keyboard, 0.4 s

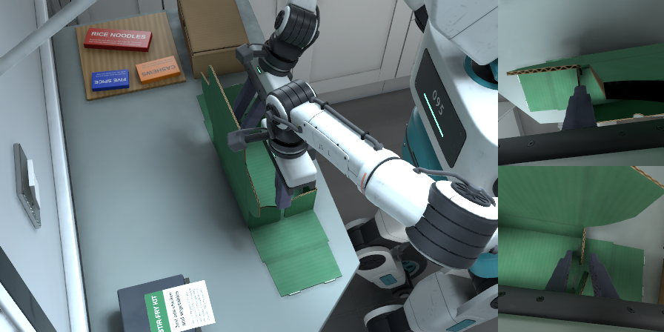R -22 972 810, -41 90 -15, -35 0 94, 34. L 62 942 613, -1 100 0, -34 0 94, 0. Base. Camera 1931, 0 81 59, 100 0 0

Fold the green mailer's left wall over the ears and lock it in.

R> d5 r1 w2 i5 l13
